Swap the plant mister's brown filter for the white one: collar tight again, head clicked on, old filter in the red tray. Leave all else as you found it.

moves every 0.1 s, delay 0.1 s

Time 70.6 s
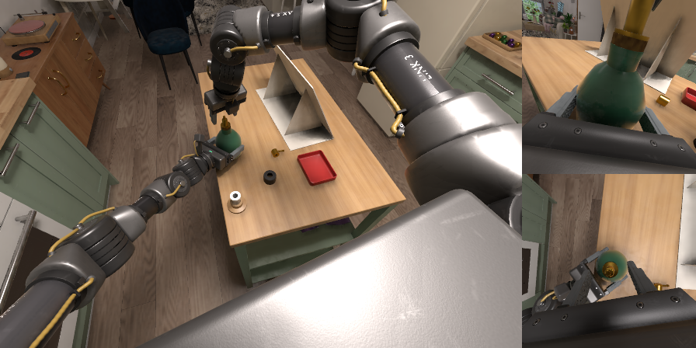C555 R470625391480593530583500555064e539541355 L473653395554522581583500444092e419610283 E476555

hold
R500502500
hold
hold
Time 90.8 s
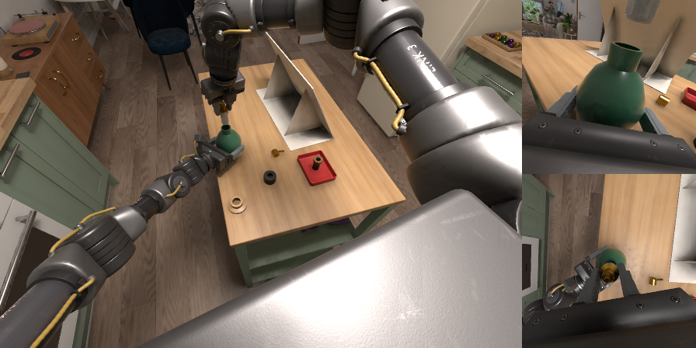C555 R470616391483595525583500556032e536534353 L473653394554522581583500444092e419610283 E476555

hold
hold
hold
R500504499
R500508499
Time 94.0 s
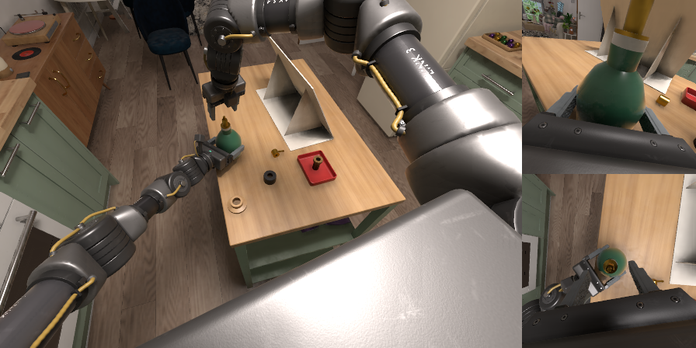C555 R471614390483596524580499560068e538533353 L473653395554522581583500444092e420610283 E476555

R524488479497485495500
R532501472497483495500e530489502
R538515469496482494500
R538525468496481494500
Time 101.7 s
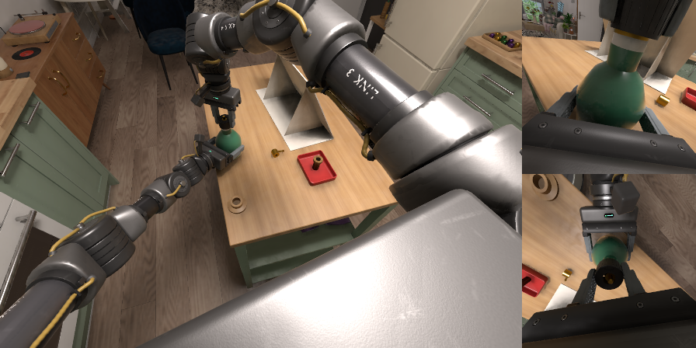C555 R470628390500600500407500538043e512537345 L473653395554522581583500444092e420610283 E476555

R500513501
R500514501
hold
hold
R500504501
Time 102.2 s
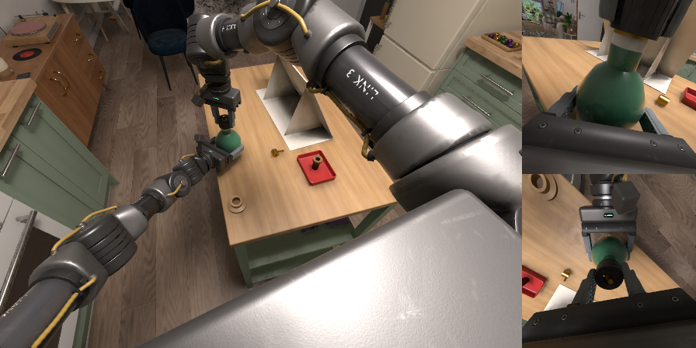C555 R470628391499600501407499537043e512537346 L472653395554522581583500444092e420609284 E476555

R500494501
R500484500
R500476500
R501475499
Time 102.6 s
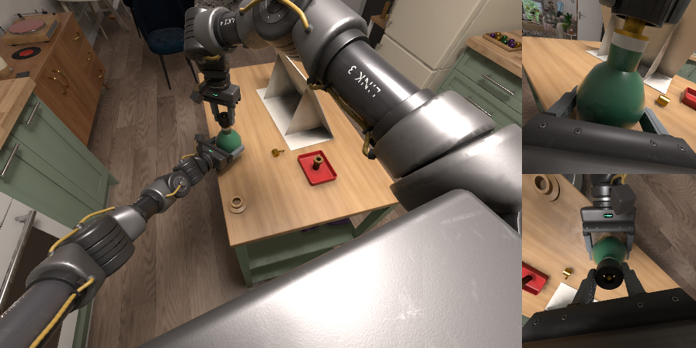C555 R470623390500600500407500538043e513533344 L473653395554522581583500444092e420610283 E476555

R501479499
R500484500
R500491500
R500495500
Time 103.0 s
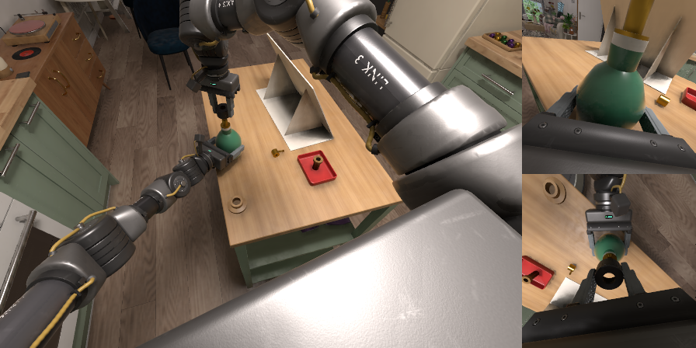C555 R470616390500600500407500538043e513529343 L473653395554522581583500444092e420610283 E476555

hold
hold
hold
R500511500
R500520499
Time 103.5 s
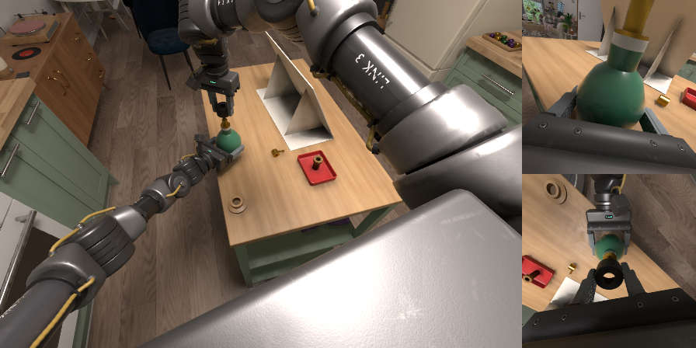C555 R470616390500600500407500538043e513529343 L473653395554522581583500444092e420610283 E476555

R500524499
R500521500
R500517500
R500514499
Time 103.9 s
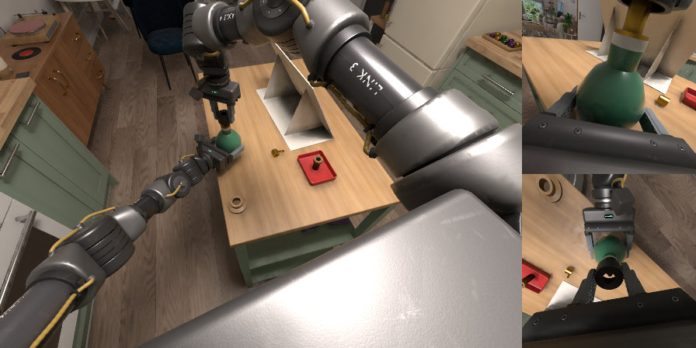C555 R470625390501600500407501538043e512535344 L473653395554522581583500444092e419610283 E476555

R500509499
R500507500
hold
hold
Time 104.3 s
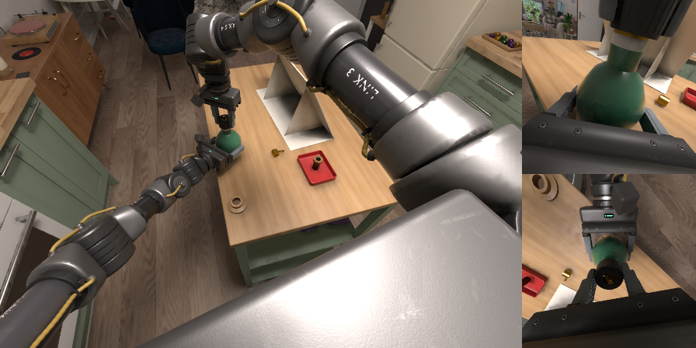C555 R470628390500600500407500538043e512536345 L473653395554522581583500444092e420610283 E476555

R500493500
R500481500
R500473500
R501472500
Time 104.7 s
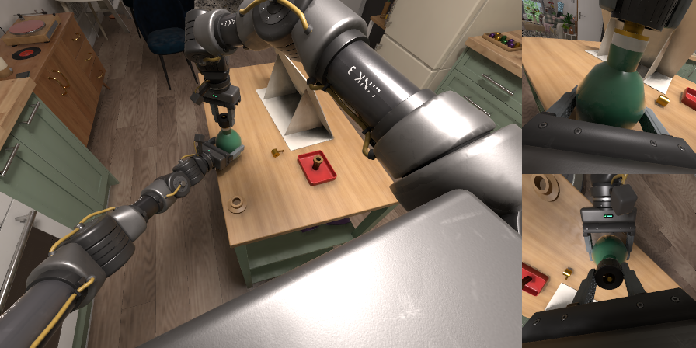C555 R470623390500600500407500538043e513532344 L473653394554522581583500444092e420610283 E476555

R501480500
R500488500
R500495499
R500497500
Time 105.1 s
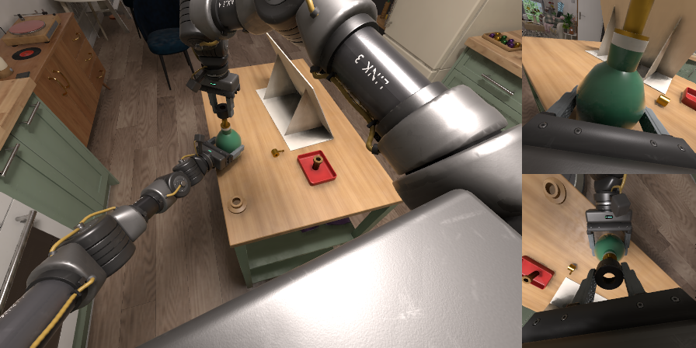C555 R470616390500600500407500538043e513528343 L473653395554522581583500444092e419610283 E476555

hold
hold
hold
R500511500
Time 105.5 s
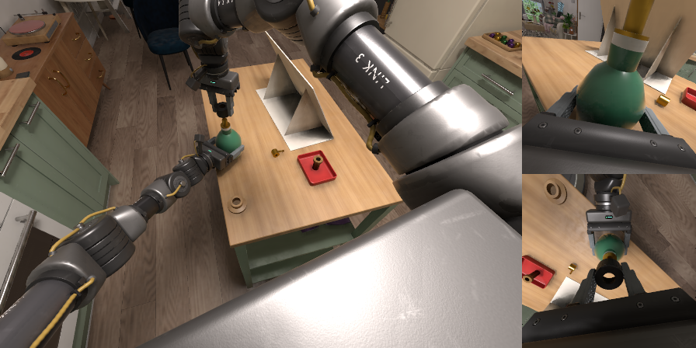C555 R470616390500600500407500538043e513528343 L473653395554522581583500444092e419610283 E476555

R500520500
R501525500
R500521500
R500517500
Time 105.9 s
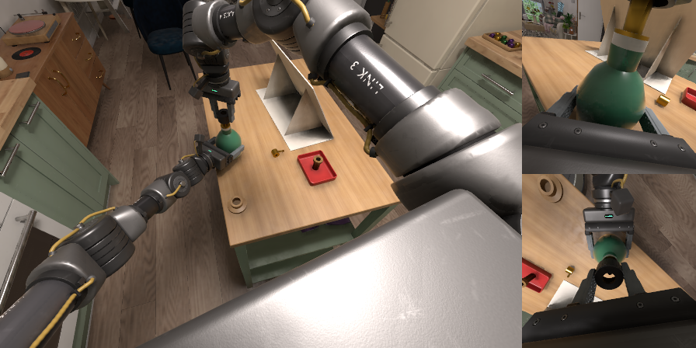C555 R470624390501600500407501538043e512534344 L473653394554522581583500444092e419610283 E476555

R500513500
R500509500
R500506500
R500504500
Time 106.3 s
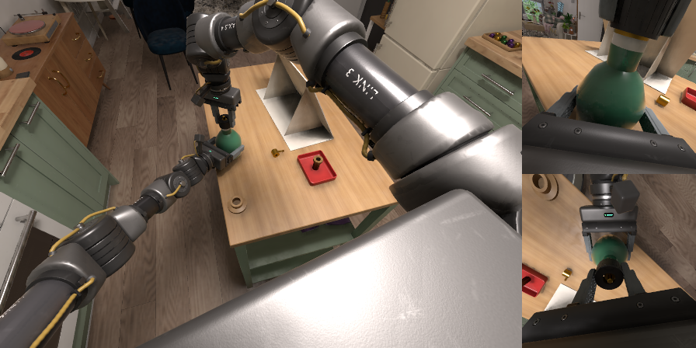C555 R470628390500600500407500538043e512536345 L473653395554522581583500444092e420610283 E476555

hold
hold
R500493500
R500482500e502490499
R500472500
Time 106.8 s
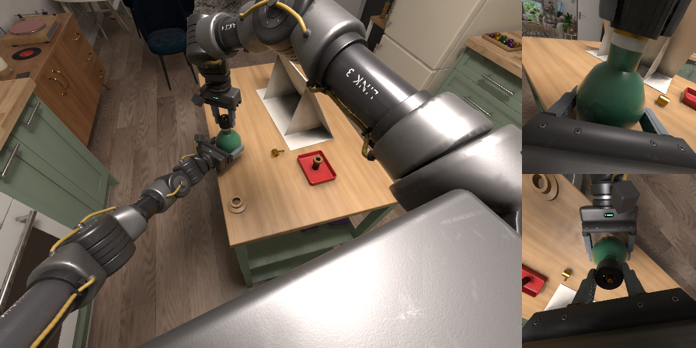C555 R470626390500600500407500538043e512534344 L473653395554522581583500444092e419610283 E476555

R501472499
R500480499
R500488500
R500495500
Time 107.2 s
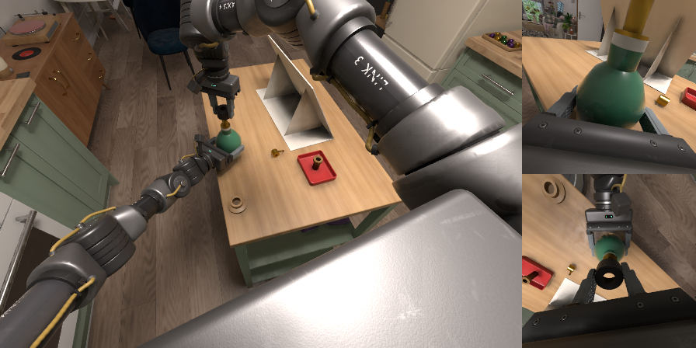C555 R470617390500600500407500538043e513529344 L473653395554522581583500444092e419610283 E476555

R500497500
hold
hold
hold
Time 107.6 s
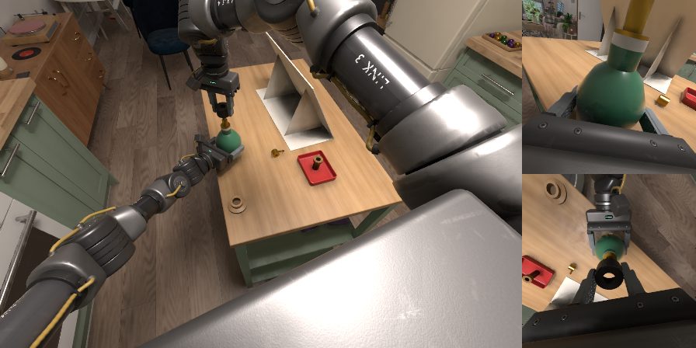C555 R470616390500600500407500538043e513529343 L473653395554522581583500444092e419610283 E476555

R500510500
R500520499
R500525499
R499522500
R499517500
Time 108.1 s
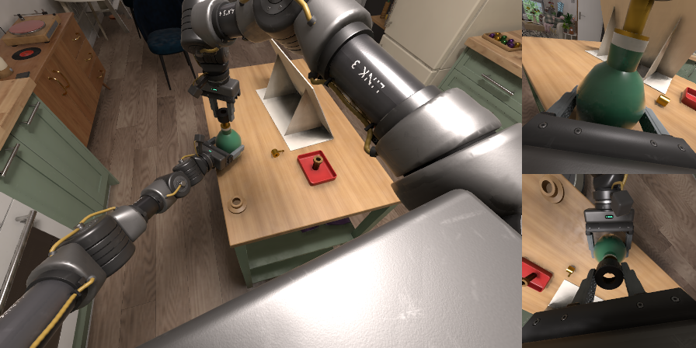C555 R470623390500600500407501538043e512534344 L473653394554522581583500444092e419610283 E476555

R500513499
R500509500
R500507500
hold
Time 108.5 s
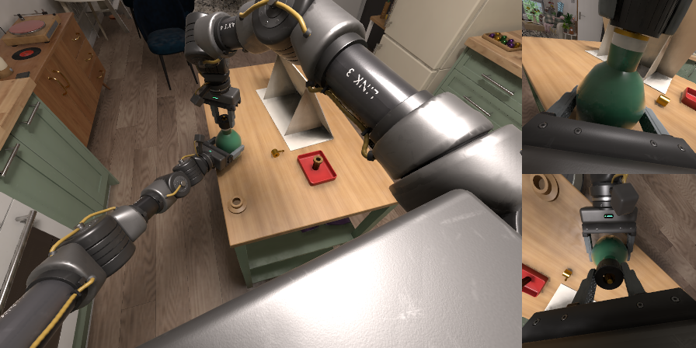C555 R470628390500600500407500538043e512537345 L473653395554522581583500444092e420610283 E476555

hold
R500493500
R500481500
R500472500
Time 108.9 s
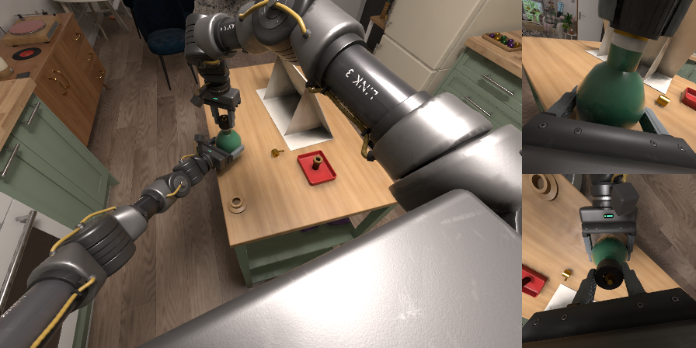C555 R470626390500600500407500538043e512534344 L473653395554522581583500444092e419610283 E476555

R500473499
R501480499
R500487501
R500494501
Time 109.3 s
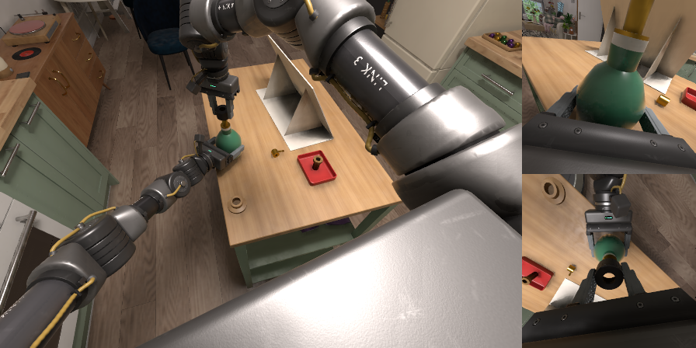C555 R470617390500600500407500538043e513529343 L473653395554522581583500444092e420610283 E476555

hold
hold
R500510501
R500519502
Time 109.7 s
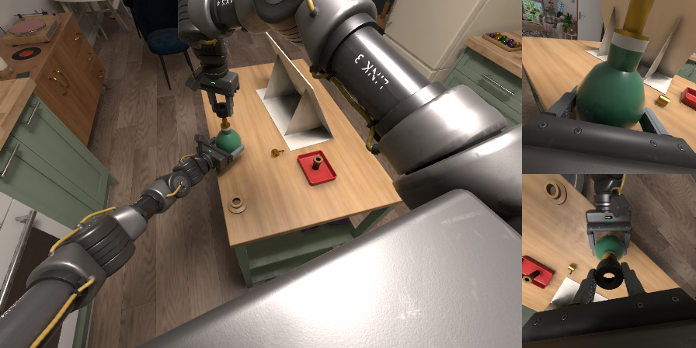C555 R470617390500600500407500538043e512529343 L473653395554522581583500444092e419610283 E476555

R500524502
R500520501
R500515499
R500510499
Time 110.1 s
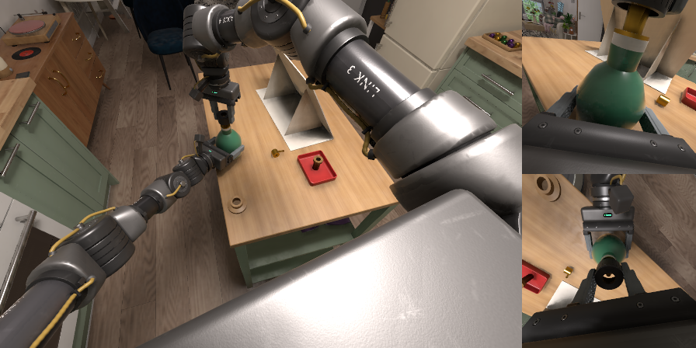C555 R470626390501600500407501538043e512535344 L473653395554522581583500444092e419610283 E476555

R500505500
hold
hold
hold
R500503499
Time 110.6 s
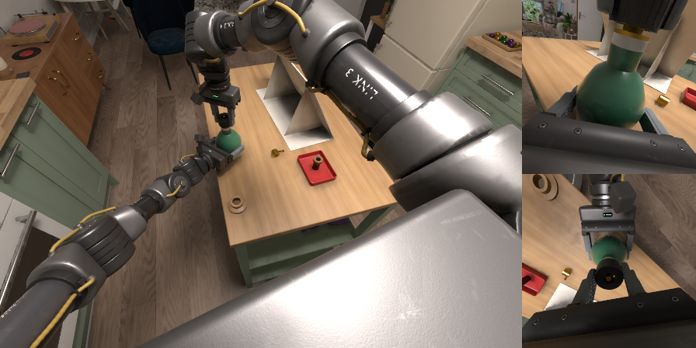C555 R470627391500600500407500538043e512536344 L473653395554522581583500444092e419610283 E476555

R500507499
R500509499
R500508500
R500507500
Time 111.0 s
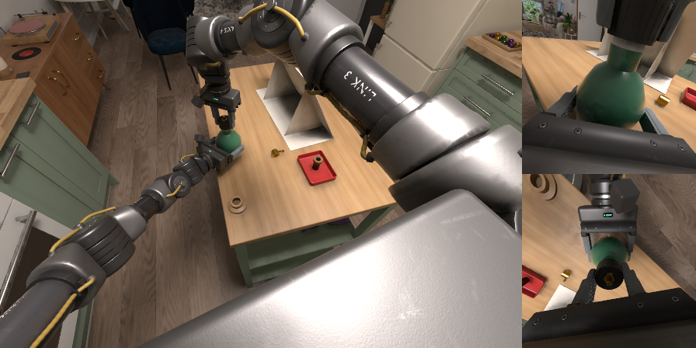C555 R470630390500600500407501538043e511538345 L473653395554522581583500444092e419610283 E476555

R500506500
hold
hold
hold
